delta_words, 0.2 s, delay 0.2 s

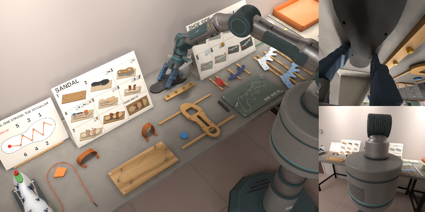R 45 1333 1330, -32 88 -35, 60 -10 -80, 55. Base. Camera 1354, 0 75 66, 100 0 0

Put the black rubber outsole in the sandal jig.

R right 2 up 22 near 3 close 10
